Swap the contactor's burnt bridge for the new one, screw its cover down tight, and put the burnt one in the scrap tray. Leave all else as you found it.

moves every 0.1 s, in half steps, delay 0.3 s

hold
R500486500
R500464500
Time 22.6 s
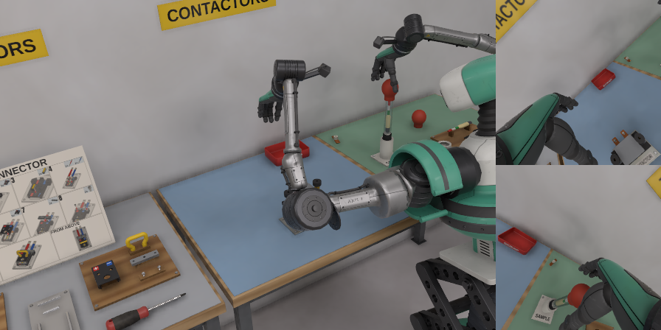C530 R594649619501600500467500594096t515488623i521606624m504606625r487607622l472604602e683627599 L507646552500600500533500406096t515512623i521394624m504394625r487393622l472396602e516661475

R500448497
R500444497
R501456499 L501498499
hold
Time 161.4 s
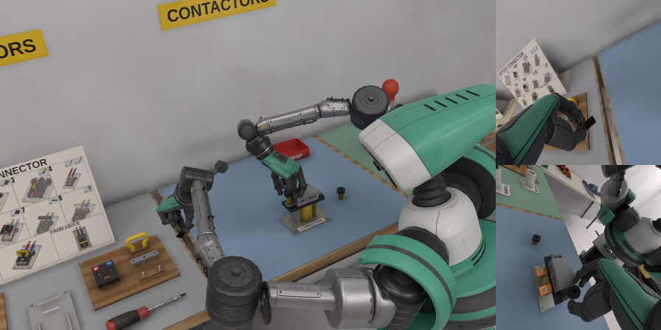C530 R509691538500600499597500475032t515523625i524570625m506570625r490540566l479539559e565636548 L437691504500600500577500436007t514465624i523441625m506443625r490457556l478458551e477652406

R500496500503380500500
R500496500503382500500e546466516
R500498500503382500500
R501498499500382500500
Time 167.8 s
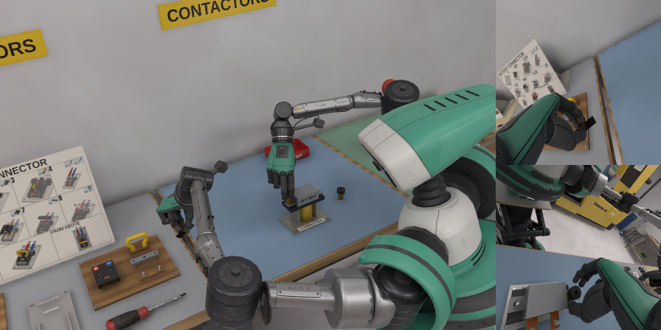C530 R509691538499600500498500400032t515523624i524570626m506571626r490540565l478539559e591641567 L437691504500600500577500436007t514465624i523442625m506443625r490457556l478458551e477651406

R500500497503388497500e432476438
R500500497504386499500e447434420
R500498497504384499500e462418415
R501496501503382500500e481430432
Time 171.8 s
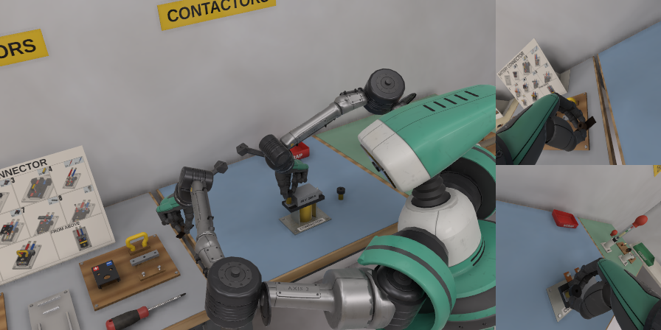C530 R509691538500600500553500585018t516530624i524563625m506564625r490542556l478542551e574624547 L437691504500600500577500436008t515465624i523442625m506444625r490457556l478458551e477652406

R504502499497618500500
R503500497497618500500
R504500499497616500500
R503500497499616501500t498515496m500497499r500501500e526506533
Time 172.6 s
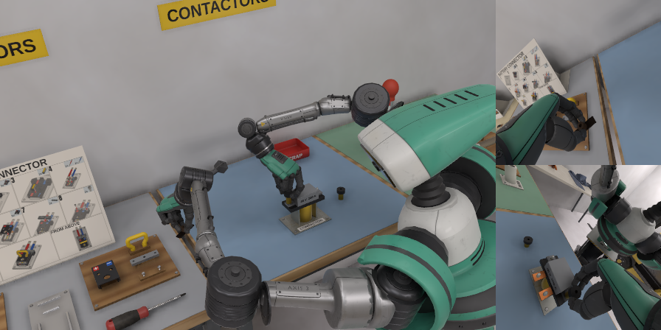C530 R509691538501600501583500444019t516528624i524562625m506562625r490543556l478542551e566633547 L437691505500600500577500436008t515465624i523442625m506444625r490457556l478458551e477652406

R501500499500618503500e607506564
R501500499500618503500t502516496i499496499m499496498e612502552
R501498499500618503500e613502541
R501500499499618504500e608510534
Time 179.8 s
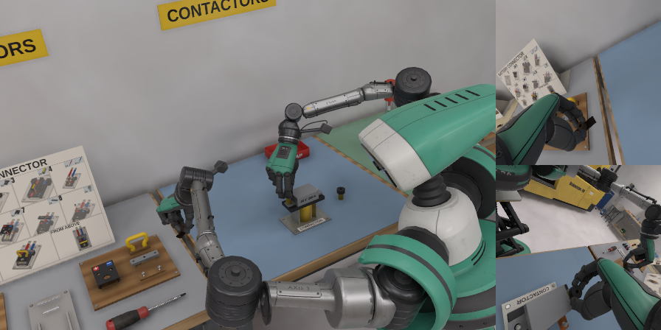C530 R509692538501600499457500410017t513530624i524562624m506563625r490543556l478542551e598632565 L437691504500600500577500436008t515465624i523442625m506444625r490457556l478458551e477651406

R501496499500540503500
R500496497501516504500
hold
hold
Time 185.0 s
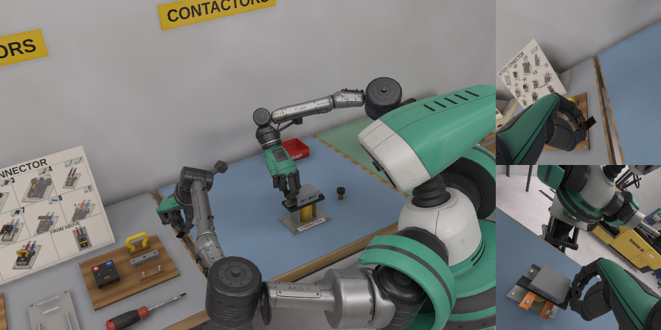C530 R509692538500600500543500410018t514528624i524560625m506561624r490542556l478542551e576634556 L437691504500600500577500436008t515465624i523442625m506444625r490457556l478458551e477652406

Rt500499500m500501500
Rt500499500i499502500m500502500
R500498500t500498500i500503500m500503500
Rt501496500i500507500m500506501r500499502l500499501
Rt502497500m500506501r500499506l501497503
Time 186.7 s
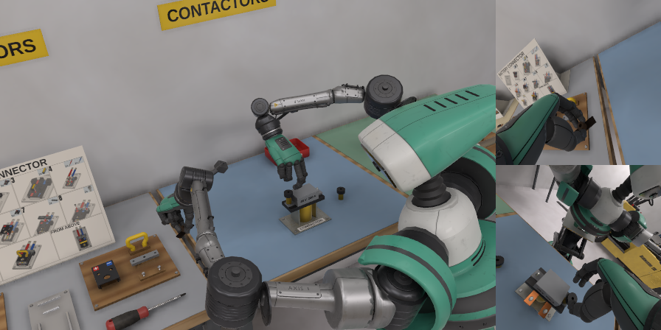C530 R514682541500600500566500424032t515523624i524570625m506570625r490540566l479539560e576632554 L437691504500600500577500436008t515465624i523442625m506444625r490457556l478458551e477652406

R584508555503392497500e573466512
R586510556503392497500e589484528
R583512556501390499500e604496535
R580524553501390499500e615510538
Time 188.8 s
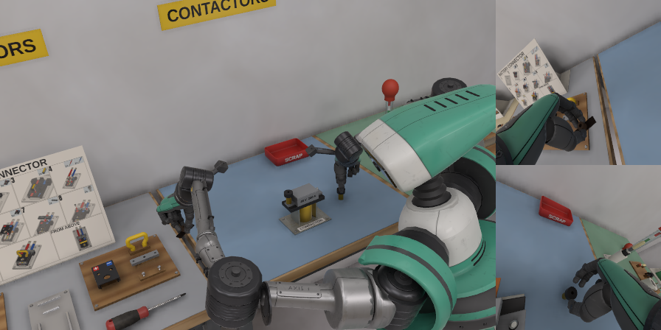C530 R551709566500600500515500599029t515525624i524569625m506569625r490540566l479539560e626644570 L437691504500600500577500436008t515465624i523442625m506444625r490457556l478458551e477652406

Rt500499500i500501500m500496500
Rt501504499i499497499m500499499
Rt501510497i499495498m500497498r500500497l500500498
R500492500i499496499l501500497
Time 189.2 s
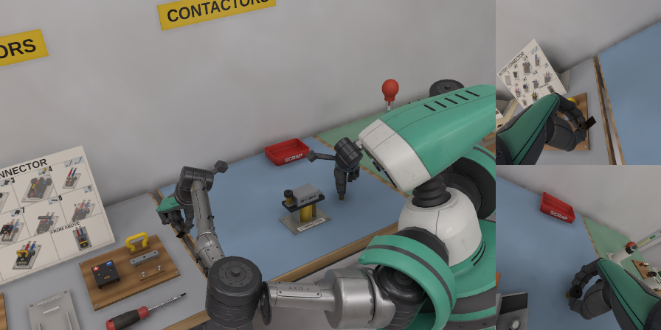C530 R551712566500600500515500599021t515528625i524563625m506564625r490540566l479539560e625646571 L437691504500600500577500436008t515465624i523442625m506444625r490457556l478458551e477652406

R500476500500496500500i500495499r500500497
R500452500500478500500m500496499r500500497l501501497e531514498
R501424499500448500500r500500497e562532492
R500402497500422500500t501509498r500500497l500500498e582544487
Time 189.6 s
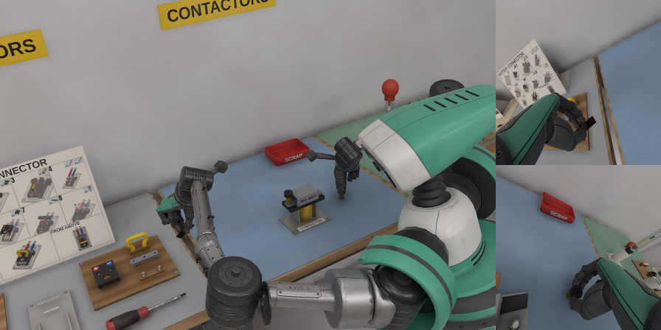C530 R551711566500600500515500599019t515530624i523563625m506564625r490540563l479539557e625646571 L437691504500600500577500436008t515465624i523442625m506444625r490457556l478458551e477652406

R496390493500408500500t501511497i498494498m500495498r500500497l500500498e578544483
R478400480501404499500t501512497i498493498m500494498l500500498e552526488
R452422460501402499500t501513497r500501498l500501498
R429450444501402499500l500501498
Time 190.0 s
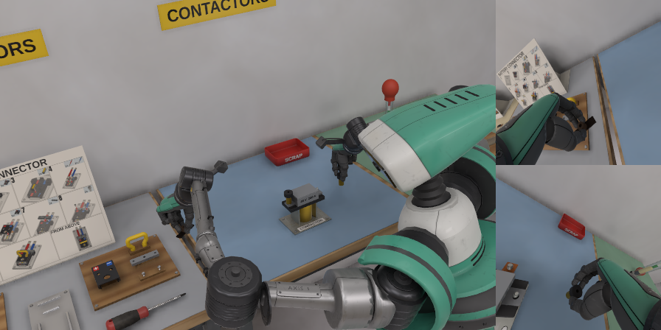C530 R551695565500600500477500597019t515530624i524562625m506564625r490540560l479540554e636650570 L437691504500600500577500436008t515465624i523442625m506444625r490457556l478458551e477652406

R417478432500402500500
R424506440500414500500r499501499l500501499
R447526457499432501500
R471530476499458501500
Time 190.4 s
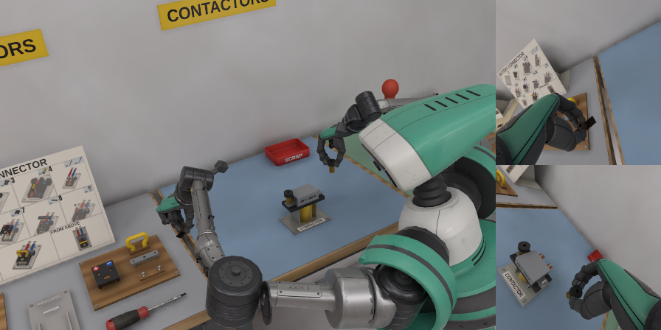C530 R541681557501600500421500562018t515530624i523562625m506564625r490541557l479541552e640652568 L437691504500600500577500436008t515465624i523442625m506444625r490457556l478458551e477651406

R489520489499480501500r500502499
hold
hold
hold
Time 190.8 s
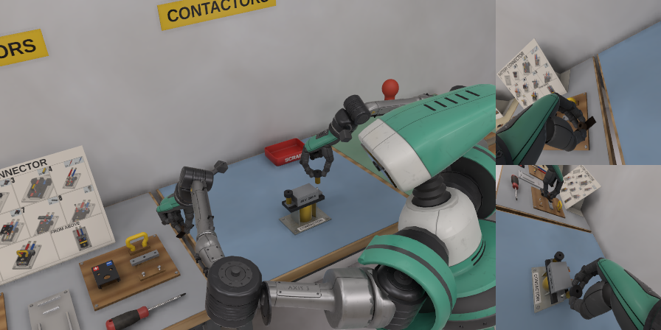C530 R531685550500600500403500525018t515530624i523562625m506564625r490542556l478541551e635651570 L437691504500600500577500436008t515465624i523442625m506444625r490457556l478458551e477651406

hold
hold
hold
R501502499
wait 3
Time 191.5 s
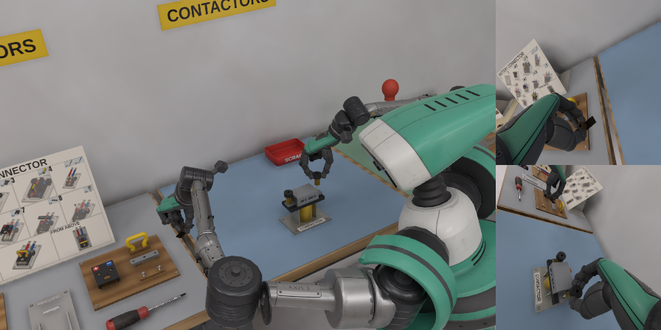C530 R531686549500600500403500524018t515530624i523562625m506564625r490543556l478542551e635651570 L437691504500600500577500436008t515465624i523442625m506444625r490457556l478458551e477651406

R501502499499500501500
R501508499499500504500
R501512499
R500514500
R500514500500492500500
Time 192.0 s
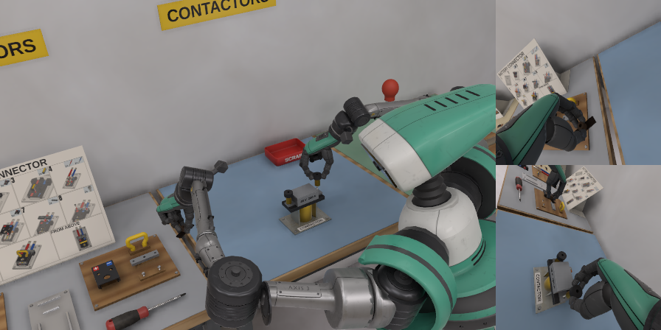C530 R531686549500600499403500524018t515530624i523562625m506564625r490543556l478542551e635651570 L437691504500600500577500436008t515465624i523442625m506444625r490457556l478458551e477651406

R500514500500484500500
R500512500500480500500
R500508500500482500500
R500504500500488500500
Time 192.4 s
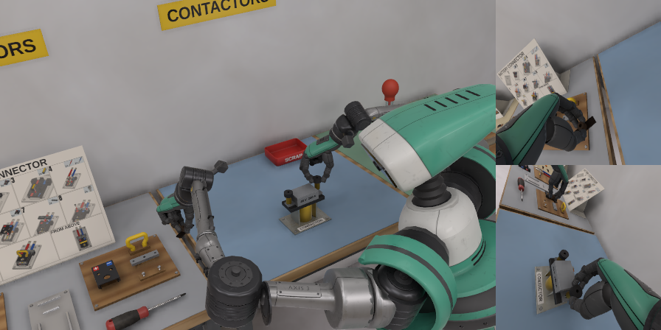C530 R531689549498600499402499521018t515530624i523562625m506564625r490543556l478542551e636653570 L437691504500600500577500436008t515465624i523442625m506444625r490457556l478458551e477651406

R501500499
hold
hold
R501500499500542497500e486478500
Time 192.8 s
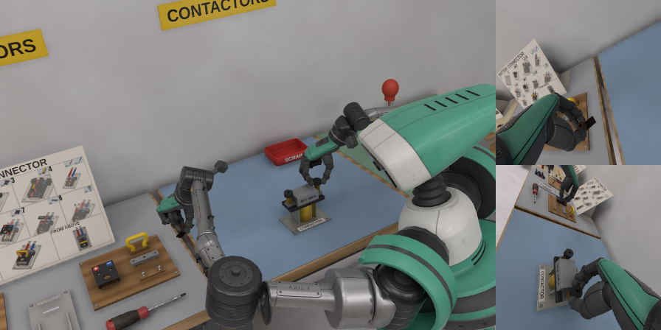C530 R531691549499600499401499510018t515530624i523563625m506564625r490543556l478542551e637654570 L437691504500600500577500436008t515465624i523442625m506444625r490457556l478458551e477651406

R501500499501584496500
R500500497501612499500
R500500497500616500500
R501500499500618500500e394430494
R501500499500618500500
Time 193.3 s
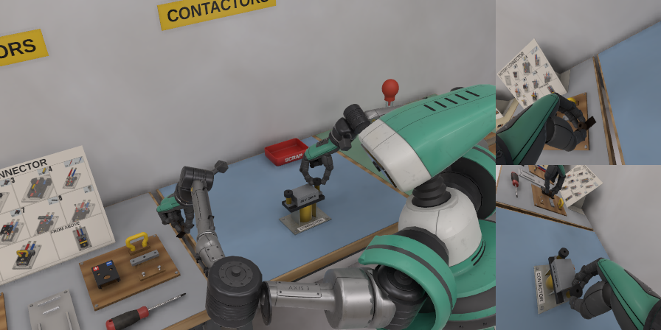C530 R531691549500600499407500536018t515531624i524563625m506564625r490543556l478542551e634651570 L437691504500600500577500436008t515465624i523442625m506444625r490457556l478458551e477652406

R500500497501618499500
R500502497500618497500e389440463
R501502499499618499500e403438452
R503500497500618500500e417446449
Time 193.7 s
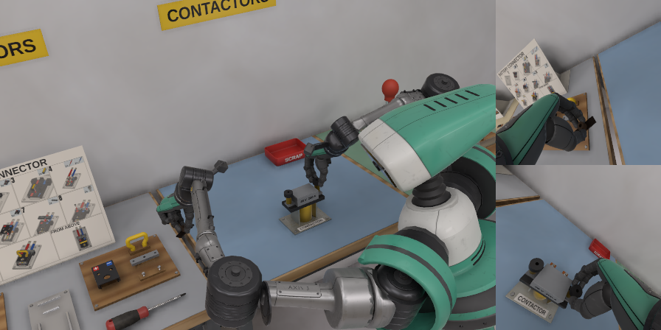C530 R531691549499600499460501592018t515531624i524563625m507565625r490543556l478542551e615639569 L437691504500600500577500436008t515465624i523442625m506444625r490457556l478458551e477651406

R503500497499616499500e427458451
R503502497499616499500e438474460
R503502497499618499500
R503502497497618500500t500511497e465510490
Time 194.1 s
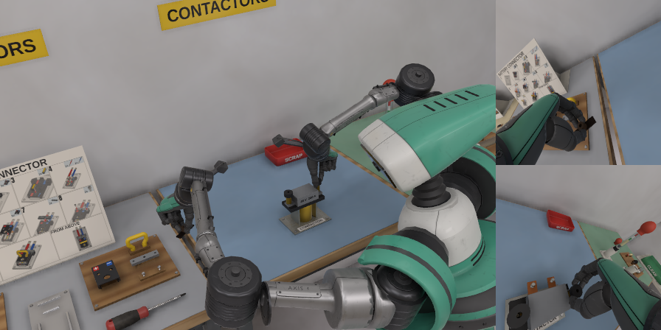C530 R531691549499600500539500592018t515531624i524563625m507564625r490543556l478542551e596628562 L437691504500600500577500436008t515465624i523442625m506444625r490457556l478458551e477652406

R503500497497616500500
R501500496499616501500
R501500496497616500500
R501500496496618501500
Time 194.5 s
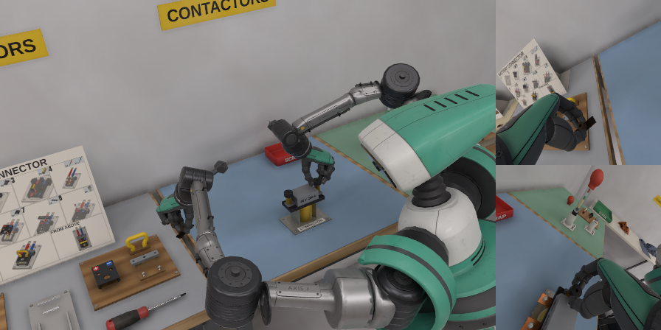C530 R531691550500600501594500535018t516530624i524563625m507563625r490543556l478542551e586626556 L437691504500600500577500436008t515465624i523442625m506444625r490457556l478458551e477652406

R503500497497618503500t499513496i499493498m499496498
R501500496499618501500e562518535
R501500496499618501500e574536545
R500500497497618503500e590546546
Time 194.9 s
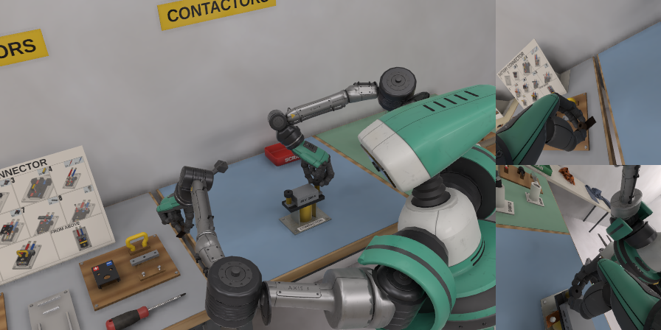C530 R531691550500600501590500457018t516529624i524562625m506562625r490543556l478542551e587629559 L437691505500600500577500436008t515465624i523442625m506444625r490457556l478458551e477652406

R501500499497618503500e603546540
R500498497497618503500e609542528
R499498499500618503500e611546520
R500498500500618503500e609550511
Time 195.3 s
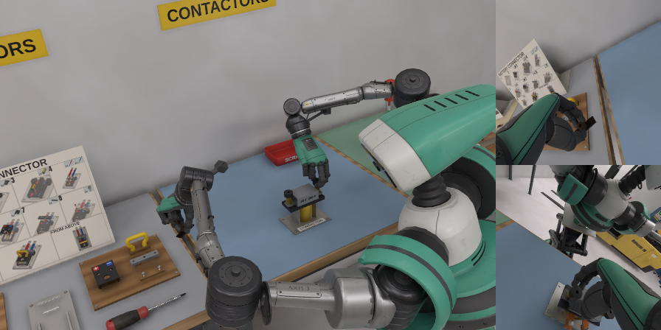C530 R531691550501600501532501405018t514528624i524561625m506562624r490543556l478542551e600634566 L437691504500600500577500436008t515465624i523442625m506444625r490457556l478458551e477652406

R500498500500618503500e603550503
R500498500500614503500t503511497i499496499m500497499
R500498500499588504500t501504499i500498499m500498499
R500498500497558503500t500499500i500499500m500499500e533522496
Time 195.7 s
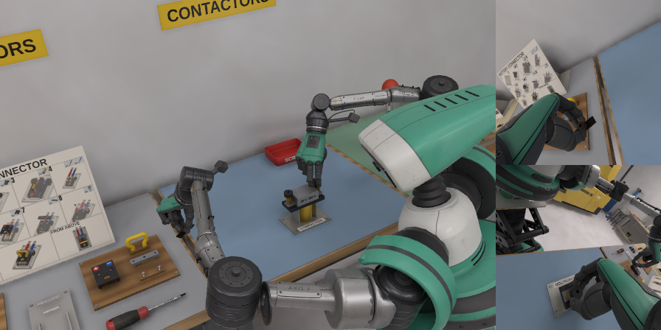C530 R531691549501600501454501411018t513529624i524561625m506563624r490543556l478542551e621643571 L437691504500600500577500436008t515465624i523442625m506444625r490457556l478458551e477652406

R500498500499528501500t500498500i500501500m500501500
Rt500498500m500501500
R500498500500502500500t500498500i500502500m500502500
R500500500t500496500i500506500m500504500r500499501l500500501
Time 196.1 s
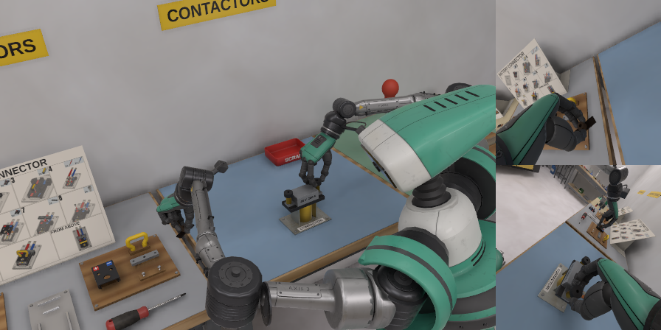C530 R531691549500600500411500455020t513529624i524562625m506564625r490543556l478542551e634649570 L437691504500600500577500436008t515465624i523442625m506444625r490457556l478458551e477652406

Rt501496500i499507500m500504500r500498503
Rt502498500r500497504l501498505
R501498499501480499500m501502500r500498506l500499503
R501498499501440499500r500499504l501497504
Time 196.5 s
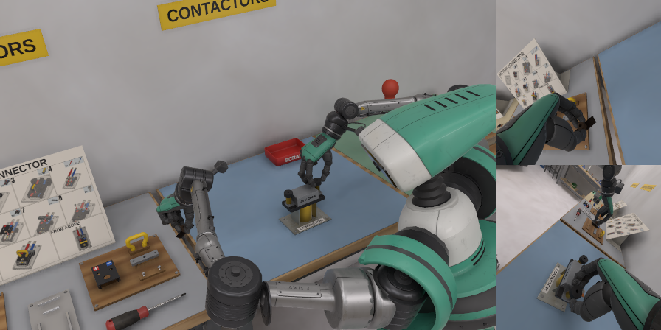C530 R531691549500600500409500459026t513526624i524565625m506567625r490543556l478542551e635650570 L437691504500600500577500436008t515465624i523442625m506444625r490457556l478458551e477651406

R500498500501404499500l501498503
R497498500500386500500r500500502
R499496499500380500500r500500502
R500498497499380499500r500500502l500501501e392482501
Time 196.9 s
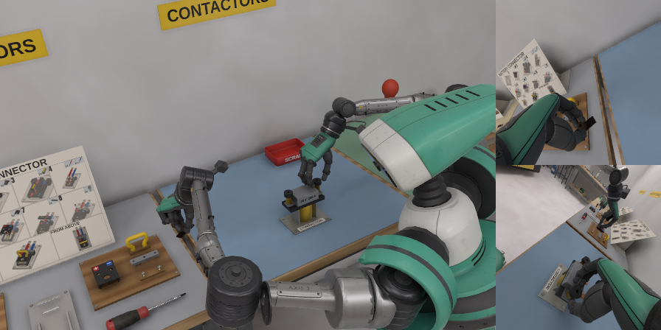C530 R531691549500600501417501445032t514523624i523571625m506570625r490540562l478540556e632649570 L437691504500600500577500436008t515465624i523442625m506444625r490457556l478458551e477651406

R500500497499380499500r500500502
R499500499500380500500l500501501
R500500500501380499500l500500501
R500500500503380500500e411488475
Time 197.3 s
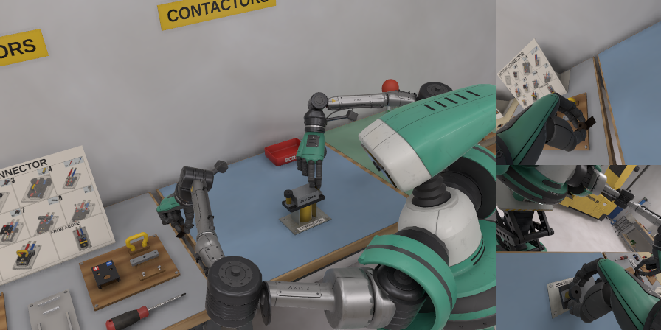C530 R531691549500600500472500404032t514523624i523571625m507570625r490540564l479538558e614647572 L437691504500600500577500436008t515465624i523442625m506444625r490457556l478458551e477651406

R501500499503380500500e421470468
R501500499503380500500e440436455
R500500500504380499500e457414444
R501498501504380499500e472422449
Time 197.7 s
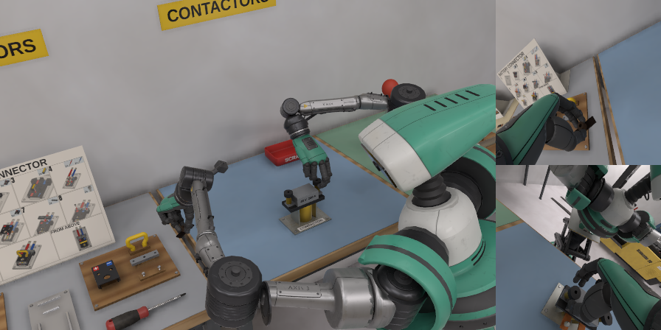C530 R531691549499600499560500420032t514523624i523571625m507570625r490540566l479539559e595645569 L437691504500600500577500436008t515465624i523442625m506444625r490457556l478458551e477651406

R503498500504380499500e491442462
R501498501503382500500e507462479
R501498501503382500500
R500498500500382500500e538486508
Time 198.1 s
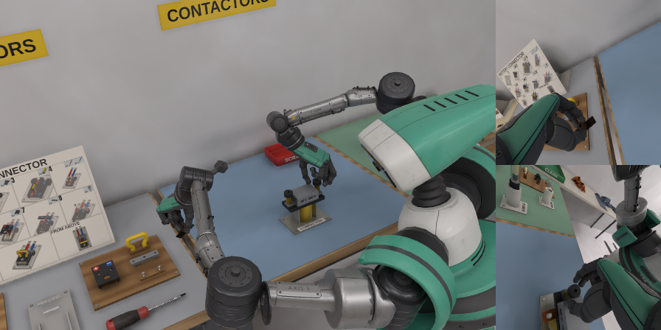C530 R531691549500600499599500490032t514523624i523571625m507570625r490540566l479539559e585632560 L437691504500600500577500436008t515465624i523442625m506444625r490457556l478458551e477652406

R500498500500380500500 Lt500490497
R500498500501380499500
R501500499503382500500
R501498501501382501500
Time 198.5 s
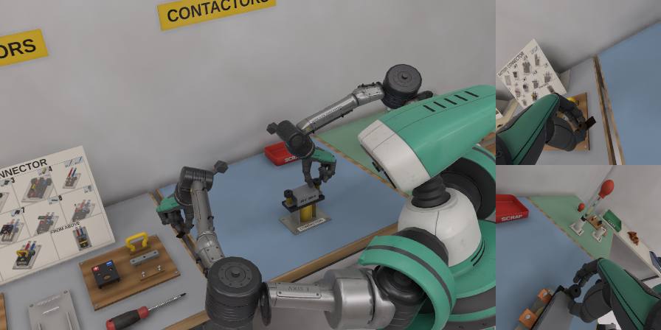C530 R531691549500600500575500566032t514523624i523571625m507570625r490540566l479539559e589626558 L437691504500600500577500436008t515465624i523442625m506444625r490457556l478458551e477652406

R501498501500382500500
R501498501501382499500
R503500500501382499500
R503500500500382500500
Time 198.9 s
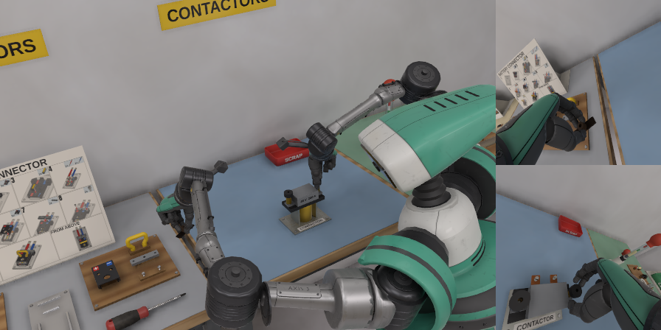C530 R531691549500600500503500600032t514523624i523571625m507570625r490540566l479539559e604629564 L437691504500600500577500436007t514465624i523442625m506444625r490457556l478458551e477652406

R501502501500382500500t501504500i500496500m500496500 Lt502489498
R501502504500384500500i500495500
R500502503499398501500t500504500i500495500m500496500
R500500503499440501500t500503500i500495500m500496500
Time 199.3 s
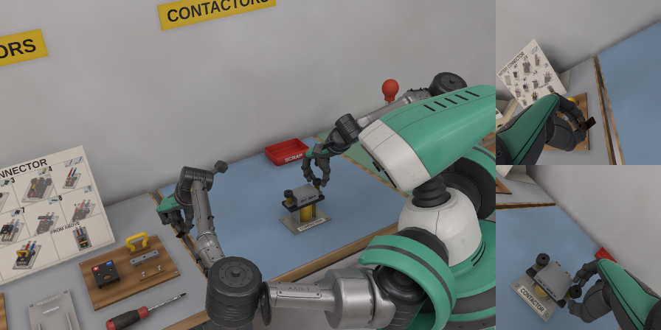C530 R531691549501600500436500577032t514523624i523571625m507570625r490540566l479539559e625642570 L437691504500600500577500436007t514465624i523442625m506444625r490457556l478458551e477652406

R499500501499478501500t500503500i500495500m500496500
R500500500t500498500i500499500m500496500
Rt500504499i500498499m500499499
Rt501510497i499496498m500498498r500500497l501501498
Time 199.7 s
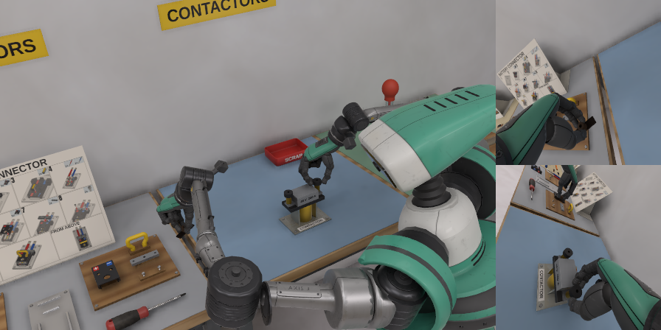C530 R531691549500600501401500512023t515528624i524565625m507566625r490540566l479539559e636652570 L437691504500600500577500436008t514466625i523442625m506444625r490457556l478458551e477652406

R503502500499530499500t501512497m499497498e493484498
R501500499499572499500t501509498r500500497l501500497
R500500497500602500500i499495499m500496499r500500497l500500498
R499500499500614500500i499494499r500500497l500500498e422436500
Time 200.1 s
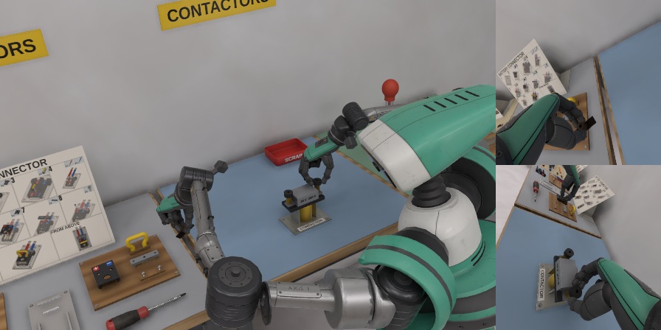C530 R531691549500600500401500511020t515529624i524564625m507564624r490540564l479539558e636653570 L437691504500600500577500436008t514466625i523442625m506444625r490457556l478458551e477652406

R499500499499618501500t501509498i499493499m500495499r500500497l500500498
R499500499500618500500t501511497i499493498m500494498r500500497l501501498e388424483
R500500497500618500500t501512497i499493498l500501498 Lt502488496
R501500499500616500500r500501498l500501498
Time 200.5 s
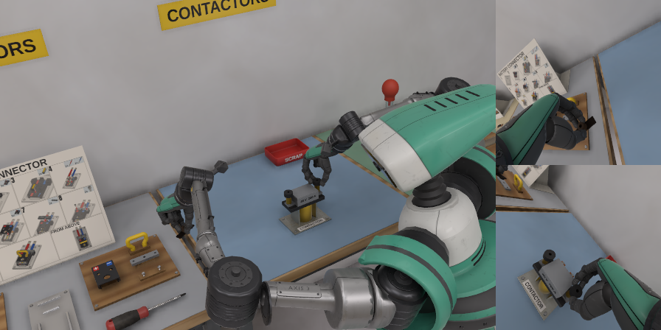C530 R531691549500600499430501572020t515530624i523564625m506565625r490540561l479540555e628644570 L437691504500600500577500436008t514466625i523442625m506444625r490457556l478458551e477652406

R501502499500616500500r500501498l500501498e397464466
R500502497499616499500e409462458
R500500497499618499500e421470459
R500502497499618499500r499501499l500501499e435478462
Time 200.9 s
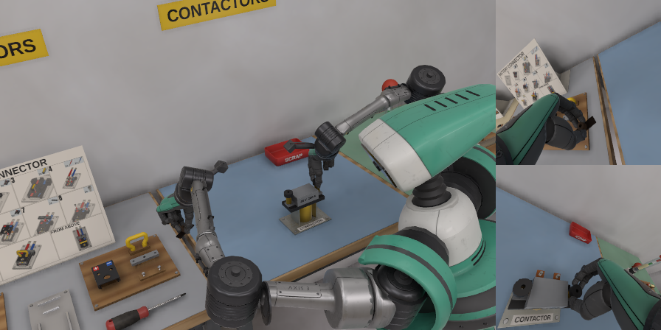C530 R531691549499600500504500600019t515530624i524564625m507564625r490540558l479541553e606632566 L437691504500600500577500436008t514466625i523442625m506444625r490457556l478458551e477651406

R501502499497616500500e448484467
R503500497499616501500
R503500497499616501500r500502499e476508495
R501502499499616501500
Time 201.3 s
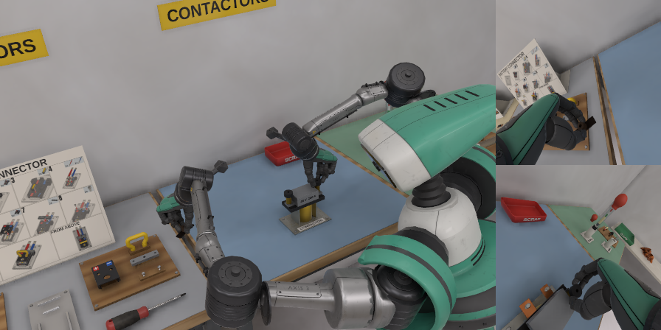C530 R531691550500600500575500566019t515530624i524564625m507564625r490541556l478542551e590626558 L437691504500600500577500436008t514466625i523442625m506444625r490457556l478458551e477651406

R501500499499616501500
R503502497499618501500
R501500499499618501500
R501500499497618503500e555522536
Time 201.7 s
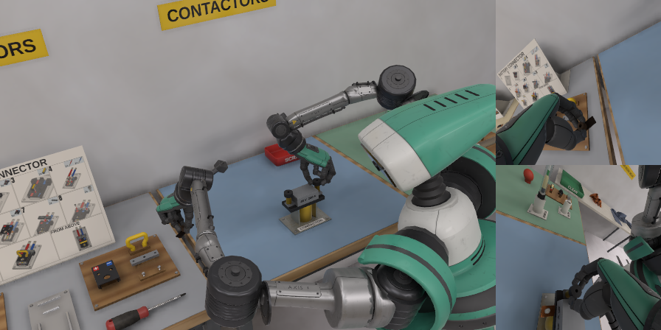C530 R531691550500600501600500502019t516530624i524564625m507563624r490543556l478542551e585626556 L437691505500600500577500436008t514466625i523442625m506444625r490457556l478458551e477651406

R501500499497618503500e574534545
R501500499497616503500e590548549
R501500499499616501500e601550544
R501500499500618503500e610544533
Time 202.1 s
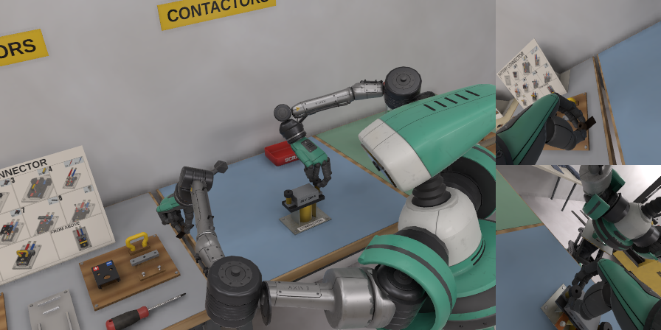C530 R531691550501600501563500422019t515529624i524563625m507563624r490543555l478542551e591630561 L437691504500600500577500436008t514466625i523442625m506444625r490457556l478458551e477651406

R501500499500618503500e614538520
R501500499500618503500e612542511
R501500499500618503500e607548504
R501500499500618503500m499496499e595554500
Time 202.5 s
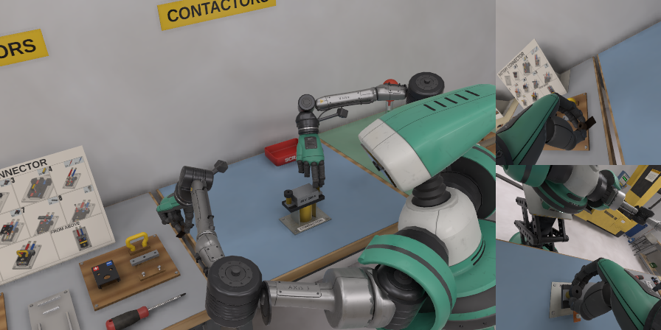C530 R531691549501600501488501401019t514529624i524562625m507563624r490543555l478542551e609638569 L437691505500600500577500436008t514466625i523442625m506444625r490457556l478458551e477651406

R500498500500598503500t501506499i500498500m500498500
R500498500501568504500t501500500i500501500m500499500
R500498500501536504500t501499500m501500499
Rt501498500i500501500m500501499
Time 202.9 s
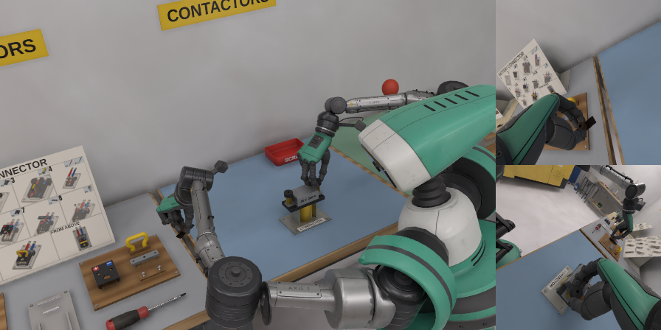C530 R531691549502600500420501439019t513529624i523562625m506564625r490543555l478542551e629647570 L437691504500600500577500436008t514466625i523442625m506444625r490457556l478458551e477652406

Rt500498500i500502500m500502500
Rt500497500i500503500m500503500
Rt500497500i500504500m500503500
Rt501498500i500504500m500503500r500499502l500499501
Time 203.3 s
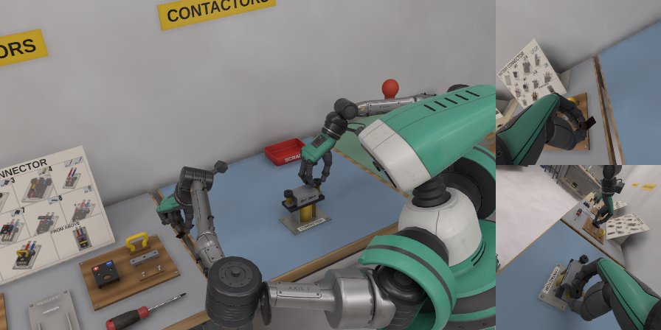C530 R531691549500600500409500459023t514527624i524564625m507566624r490543555l478542551e635650570 L437691504500600500577500436008t514466625i523442625m506444625r490457556l478458551e477652406

Ri500503500r500498506l501498505
R500500500501472499500t501499500i500502500r500499504l500498504e484506507
R500498500501428499500r500499506l501498505
R500498500500394497500r500499505l500499504 Lt503488496i499506498m500505498
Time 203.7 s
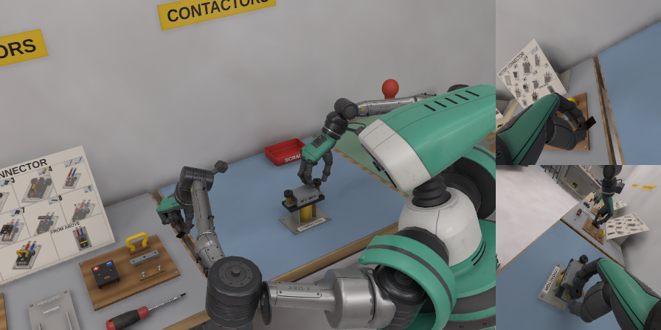C530 R531691549500600500409500459030t514524624i524569625m507569625r490542557l478541551e635650570 L437691504500600500577500436008t514466625i523442625m506444625r490457556l478458551e477652406

R499496499500382500500r500499505l501499504
R499498499500380500500m500501501r500500502
R500498497500380500500r500500501
R500500497499380499500e390478490 Le500498500
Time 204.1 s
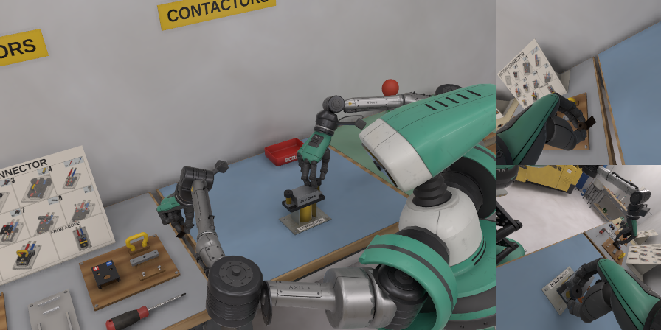C530 R531691549501600501440501420032t515523624i524570625m507570625r490540564l478539558e627650571 L437691504500600500577500436008t515465625i523442625m506443625r490457556l478458551e477651406

R499500499500380500500
R500498500501380499500
R501500499503380500500e414486475
R501500499503380500500e428458464
